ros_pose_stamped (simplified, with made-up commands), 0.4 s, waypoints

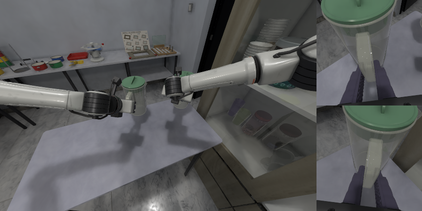R 621 -120 970, 65 -26 -71, -37 -93 0, 20. L 551 143 970, 69 -11 -71, -15 -99 0, 20. Base. Head 0 43. Camera 153 0 1351, 73 0 -68, 0 -100 0
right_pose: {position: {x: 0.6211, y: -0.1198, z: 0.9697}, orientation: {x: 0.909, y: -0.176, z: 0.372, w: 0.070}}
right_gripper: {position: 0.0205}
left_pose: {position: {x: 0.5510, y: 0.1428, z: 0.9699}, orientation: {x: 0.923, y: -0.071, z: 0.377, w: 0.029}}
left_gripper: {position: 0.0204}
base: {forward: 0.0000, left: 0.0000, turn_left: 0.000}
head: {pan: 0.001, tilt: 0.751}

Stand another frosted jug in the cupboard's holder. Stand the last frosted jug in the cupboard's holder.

right_pose: {position: {x: 0.5593, y: -0.1127, z: 1.0736}, orientation: {x: 0.918, y: -0.108, z: 0.379, w: 0.044}}
right_gripper: {position: 0.0000}
left_pose: {position: {x: 0.5333, y: 0.1556, z: 1.0826}, orientation: {x: 0.920, y: -0.083, z: 0.381, w: 0.034}}
left_gripper: {position: 0.0000}
base: {forward: -0.0002, left: 0.0000, turn_left: 0.000}
